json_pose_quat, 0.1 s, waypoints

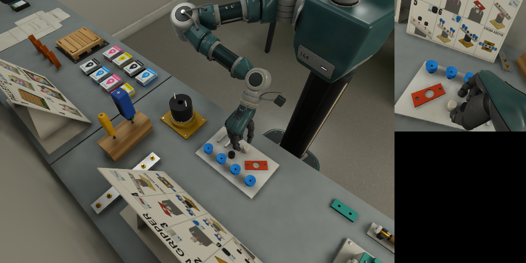R 390 41 52, -2 30 -95, 100 5 -1, 19, tips 15 23 124, 15 70 126, 6 44 74, -10 40 66, -21 39 60. Base. Camera 731 334 765, -28 -50 -82, -83 56 -6
{"arm": {"position": [0.390, 0.041, 0.052], "rotation": [0.111, -0.681, -0.717, -0.102], "gripper": 0.019, "thumb": [0.015, 0.023, 0.124], "index": [0.015, 0.070, 0.126], "middle": [0.006, 0.044, 0.074], "ring": [-0.010, 0.040, 0.066], "little": [-0.021, 0.039, 0.060]}, "base": [0.000, 0.000, 0.000]}

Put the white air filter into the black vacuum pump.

{"arm": {"position": [0.390, 0.043, 0.044], "rotation": [0.112, -0.686, -0.711, -0.103], "gripper": 0.020, "thumb": [0.015, 0.022, 0.124], "index": [0.015, 0.071, 0.126], "little": [-0.021, 0.039, 0.059]}, "base": [-0.001, 0.000, 0.000]}
